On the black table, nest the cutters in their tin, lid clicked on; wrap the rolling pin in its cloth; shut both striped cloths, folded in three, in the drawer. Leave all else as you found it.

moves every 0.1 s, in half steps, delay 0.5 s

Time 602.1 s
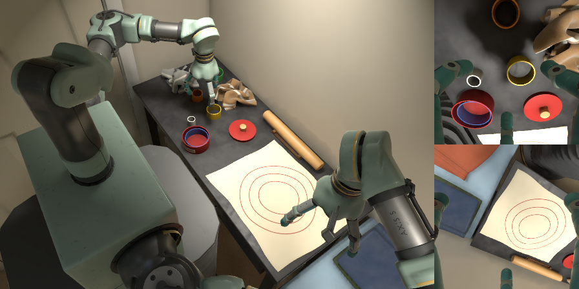C553 R556660321500600500445500584142t500418647i571541647m429541647e569618254 L489697457500600499559501581091t500554647i547474647m454474646e419639459

L504512605502452499500t500496500i495503500m506503500
L504514605502452499500t500499500i499500500m501500500
L503512601502454499500
L505512593502458499500m498499500
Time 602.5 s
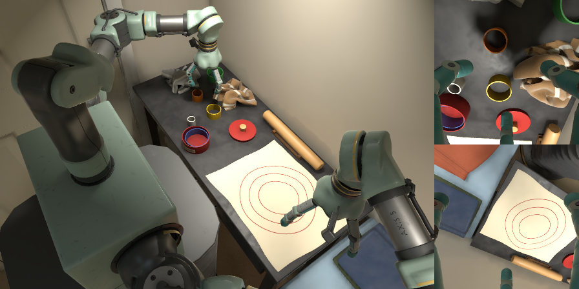C553 R556660321500600500445500584142t500418647i571541647m429541647e569618254 L491697469499600499540501592091t500554647i547474647m454473646e422639459

L503508574502466499500
L501506554502474499500
L501502531
hold
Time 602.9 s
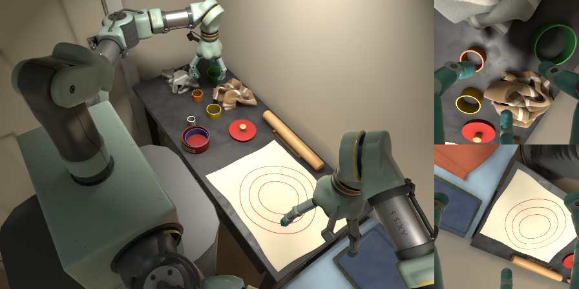C553 R556660321500600500445500584142t500418647i571541647m429541647e569618254 L493699487499600499512501599085t500551647i544475647m457475647e427639459

hold
hold
hold
hold
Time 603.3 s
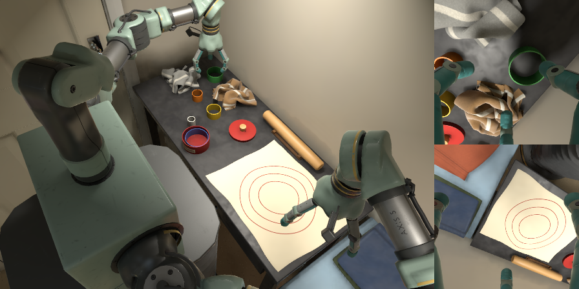C553 R556660321500600500445500584142t500418647i571541647m429541647e569618254 L494701499500600499494501600088t500552647i545474647m455474647e435640458

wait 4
L499500498
L503504503
L509514510
L516522518
L519530521
L519534521t500499500m501501500
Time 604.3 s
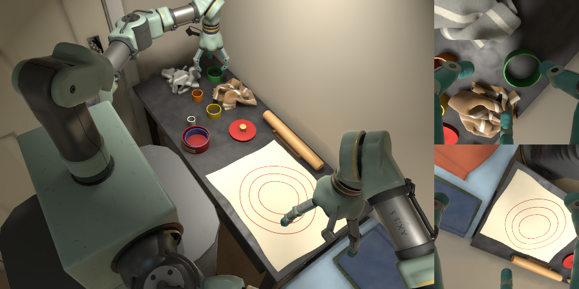C553 R556660321500600500445500584142t500418647i571541647m429541647e569618254 L494701500500600500492500600088t500552647i545474647m455474647e437640457

L513538517t500495500i495503500m505503500
L509540510t500498500i499501500m501501500
L503540503t500496499i495503499m504503499
L500538500t500501500i501500500m499499500
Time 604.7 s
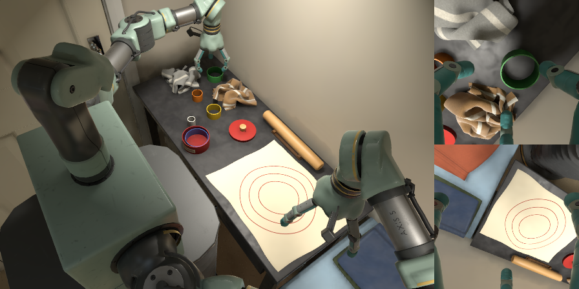C553 R556660321500600500445500584142t500418647i571541647m429541647e569618254 L494703501500600500492500600088t500552647i545474647m455474647e440641457

L499532498
L497522497i502499500
L499512496
hold
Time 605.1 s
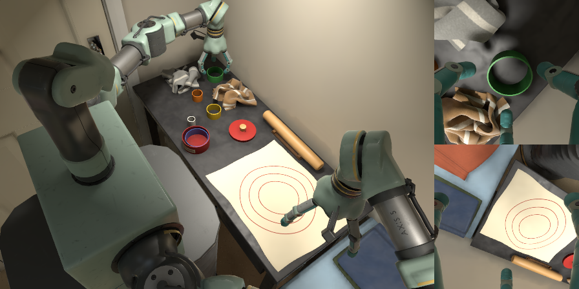C553 R556661321500600500445500584142t500418647i571541647m429541647e569618254 L497708505500600499492501600083t500549647i543475647m458476647e448643454

Lm499500500
hold
hold
hold
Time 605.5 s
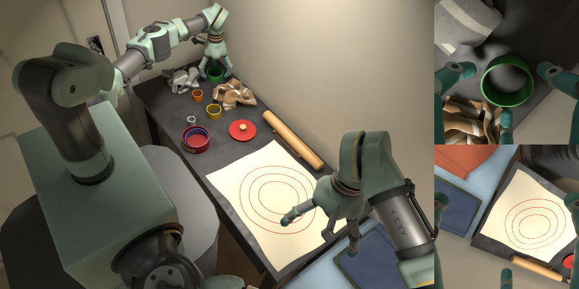C553 R556660321500600500445500584142t500418647i571541647m429541647e569618254 L498715505500600499492501600083t500550647i543475647m457475647e451646453

L496496495
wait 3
L496496495m501500500
Lt500496500i495503500m505503500
Lt500498500i498501500m502501500
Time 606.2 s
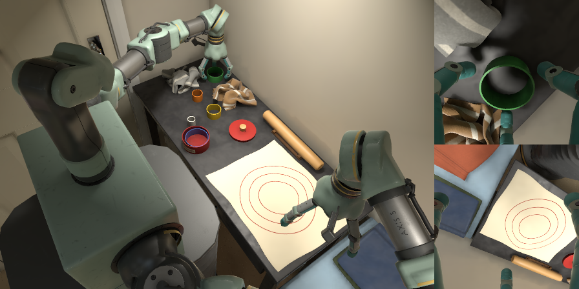C553 R556660321500600500445500584142t500418647i571541647m429541647e569618254 L498716505500600500492500600084t500550647i543475647m457475647e452647453

Lt500496500i495503500m504502500
Lt500499500i499500500m501500500
Lt500496499i495503499m505503499
Lt500497500i498501500m502501500
Lt500497500i496502500m504503500
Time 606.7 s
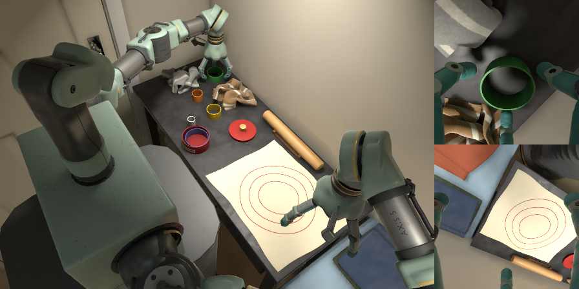C553 R556660321500600500445500584142t500418647i571541647m429541647e569618254 L498716505500600500492500600079t500548647i541476647m459476647e451647453

Lt500497500m502501500
Li496502500m504502500
Lt500493499i492505498m508505498
Lt500499500i499501500m501501500
Lt500497499i496502499m504502499
Lt500493499i492505498m508505498
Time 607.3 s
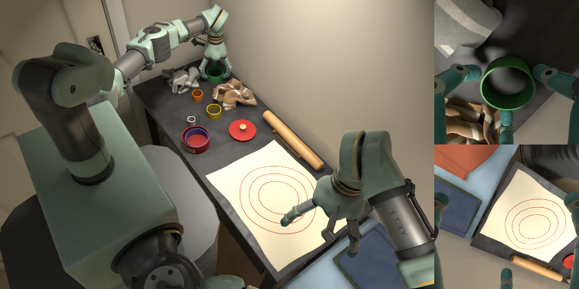C553 R556660321500600500445500584142t500418647i571541647m429541647e569618254 L498716505500600500492500600070t500543646i537479646m463479647e451647453

Lt500491498i489506497m511506497
hold
hold
hold
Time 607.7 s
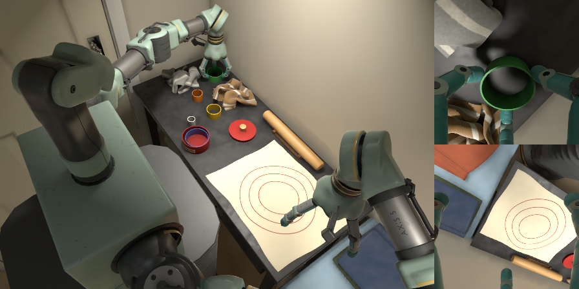C553 R556660321500600500445500584142t500418647i571541647m429541647e569618254 L498716505500600500492500600063t500541646i533481646m466480646e451647453

L496490495
L496482495
L496470495
L496458493
L498448492
L497442490
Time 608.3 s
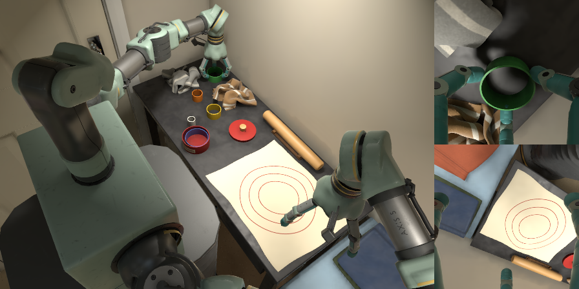C553 R556660321500600500445500584142t500418647i571541647m429541647e569618254 L498716505500600500492500600062t500540646i533481646m467481646e451647453

L496442480
L494448466
L489456441
L485464415
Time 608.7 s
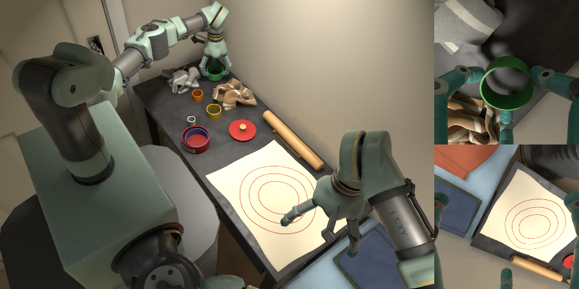C553 R556660321500600500445500584142t500418647i571541647m429541647e569618254 L498713505500600500492500600062t500540646i533481646m467481646e450645454

L481472389
L479478373
L478482365
L477484361
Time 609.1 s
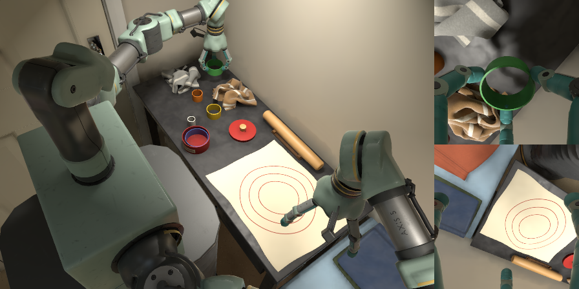C553 R556660321500600500445500584142t500418647i571541647m429541647e569618254 L498704503500600500492500600062t500540646i533481646m467481646e445641456

L477488361
L477490361
L475496361
L473502360
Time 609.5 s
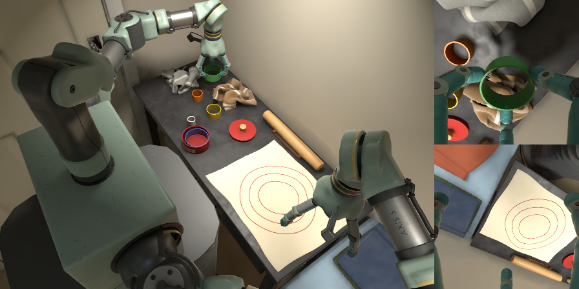C553 R556660321500600500445500584142t500418647i571541647m429541647e569618254 L496700490500600500492500600062t500540646i533481646m467481646e432640458

L471504362
L471506362
L471506362
L472508364
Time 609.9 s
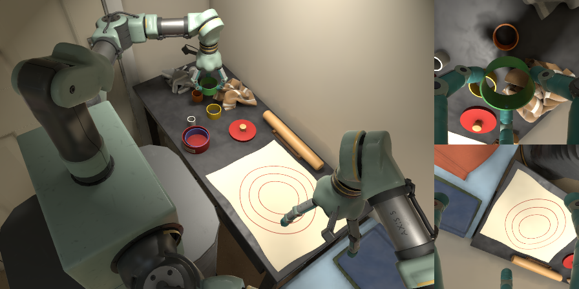C553 R556660321500600500445500584142t500418647i571541647m429541647e569618254 L492699467500600501492499600062t500540646i533481646m467481646e422641459

L473506368
L473506376
L480504399
L483502424
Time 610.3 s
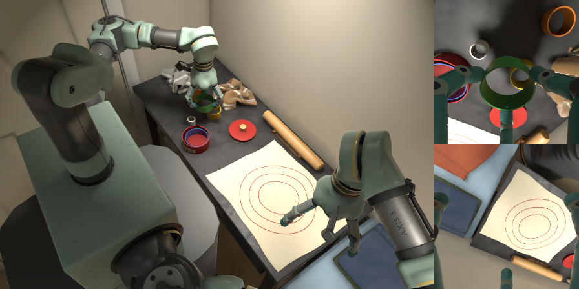C553 R556660321500600500445500584142t500418647i571541647m429541647e569618254 L488700446500600501492499600062t500540646i533481646m467481646e419643458

L490500453
hold
hold
hold
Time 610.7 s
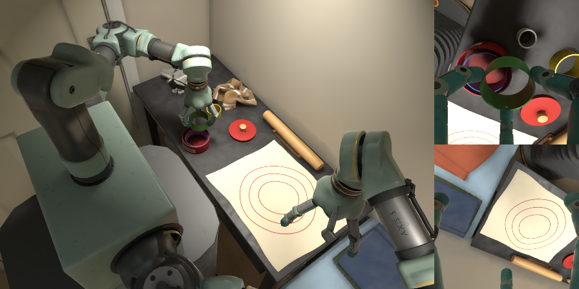C553 R556660321500600500445500584142t500418647i571541647m429541647e569618254 L485701429500600500492500600062t500540646i533481646m467481646e421646458

hold
hold
hold
L500498500
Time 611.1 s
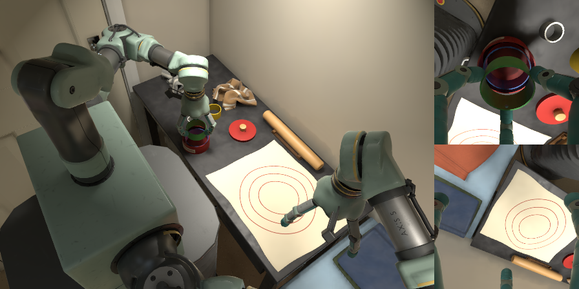C553 R556660321500600500445500584142t500418647i571541647m429541647e569618254 L483701419500600500492500600062t500540646i533481646m467481646e424649457

L501500502
hold
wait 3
L498500499
L498502499
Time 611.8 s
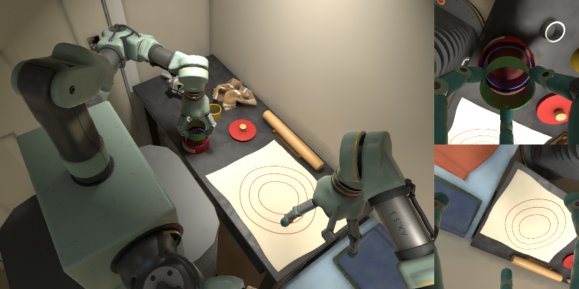C553 R556660321500600500445500584142t500418647i571541647m429541647e569618254 L483702419500600500492500600062t500540646i533481646m467481646e424649457

L496508499
L496514499
L496520499
L496522499
L498524499
L498524499
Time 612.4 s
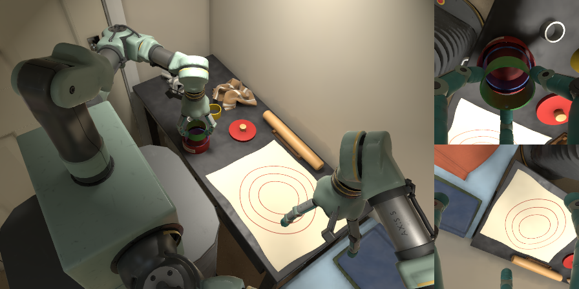C553 R556660321500600500445500584142t500418647i571541647m429541647e569618254 L483702419500600500492500600062t500540646i533481646m467481646e424649457

L498524499
L499520498
L499516498
L499510498
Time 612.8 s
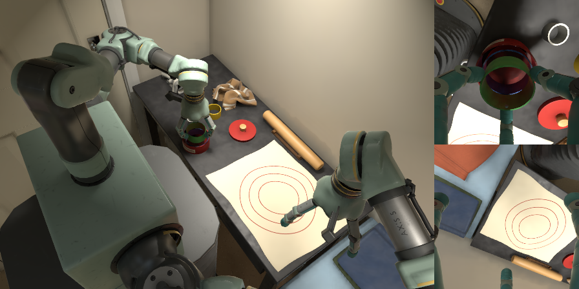C553 R556660321500600500445500584142t500418647i571541647m429541647e569618254 L483705420499600500492500600062t500540646i533481646m467481646e424650457

hold
L498502499
hold
hold
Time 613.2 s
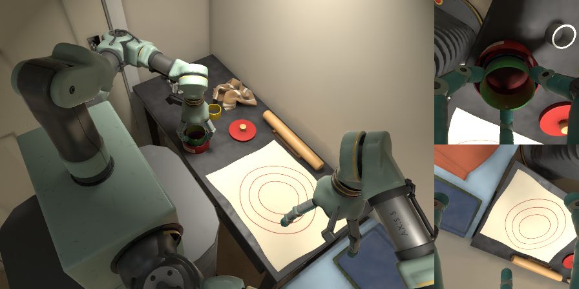C553 R556660321500600500445500584142t500418647i571541647m429541647e569618254 L483709420499600500492500600062t500540646i533481646m467481646e423652457

hold
hold
hold
Lt500494499i493505499m507505499
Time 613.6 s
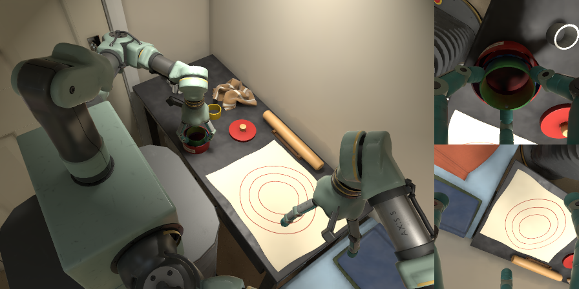C553 R556660321500600500445500584142t500418647i571541647m429541647e569618254 L483710420500600500492500600062t500540646i533481646m467481646e423653456

Lt500498500i497502500m503502500
Lt500501500i501500500m499500500
Lt500502500i502499500m498499500
L499498498t500503500i502499500m498498500
Lt500502500m498499500
Lt500502500m498499500
hold
Lt500505500i503498500m495497500
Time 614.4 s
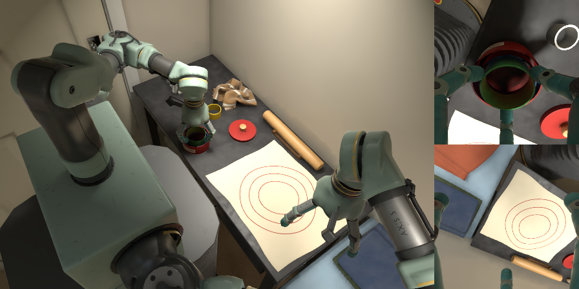C553 R556660321500600500445500584142t500418647i571541647m429541647e569618254 L482710420500600500492500600064t500541646i534480646m466480646e423653456

Lm494497500
Lt500506500i504497499
Lt500506500m494496500
Lt500507501m494496501
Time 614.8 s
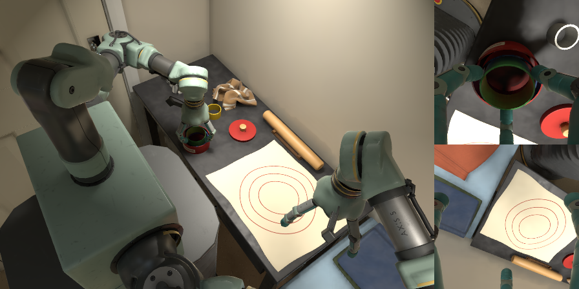C553 R556660321500600500445500584142t500418647i571541647m429541647e569618254 L482710419500600500492500600066t500542646i535480646m466480646e423653456

Li503497500m493496501
Lt500507501i503497501
Lm493496501
Lt500498500i500500501m498498501
Lt500499500m501500500
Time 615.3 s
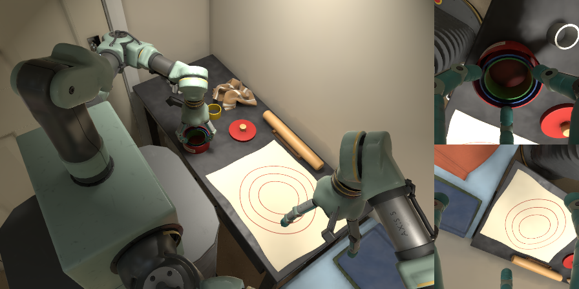C553 R556660321500600500445500584142t500418647i571541647m429541647e569618254 L483710419500600500492500600069t500543645i537479645m464479645e423653456

Lt500495500i495504501m507504500
Lt500492499i491506499m512507498
Lt500490499i489507499m513508498
Lt500501500i504498501m498499500
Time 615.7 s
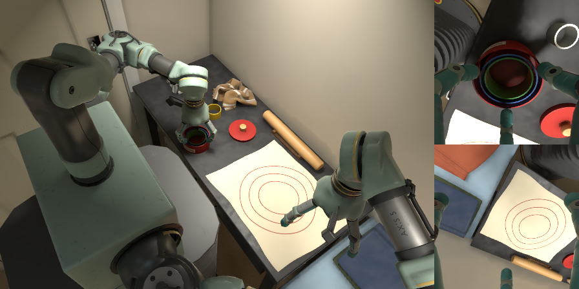C553 R556660321500600500445500584142t500418647i571541647m429541647e569618254 L483710420500600500492500600080t500550646i539477645m458476646e423653456

L498494499
L498486501i508495501m491495502
L501474502i504498500
L502462506m499500500
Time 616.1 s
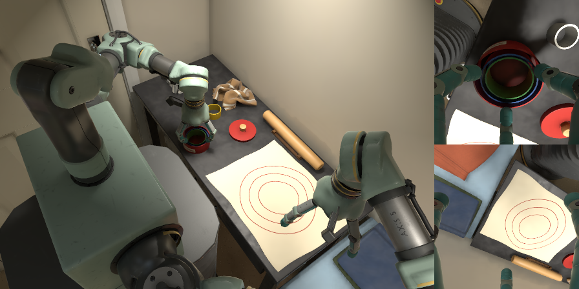C553 R556660321500600500445500584142t500418647i571541647m429541647e569618254 L483710419499600500492500600066t500543646i534480646m465479646e423653456

L508460519
L515462537
L525474562
L533486584
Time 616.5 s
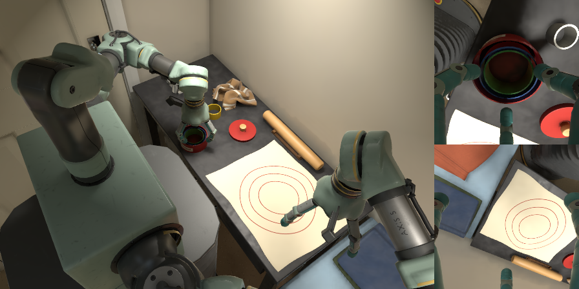C553 R556660321500600500445500584142t500418647i571541647m429541647e569618254 L483710420499600500492500600075t500546646i539477647m461477647e423653456

L541496601
L543502610
L544504612
L540504607
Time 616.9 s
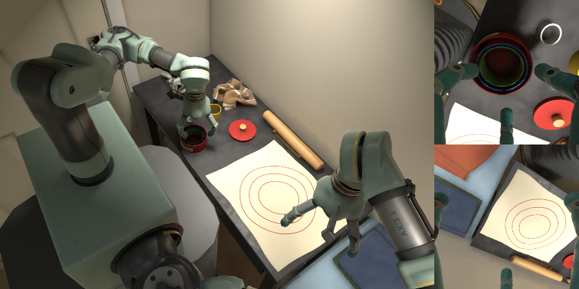C553 R556660321500600500445500584142t500418647i571541647m429541647e569618254 L484704423499600500492500600076t500546646i540477647m460477647e423650457

L535504588
L526502567
L515500542
hold
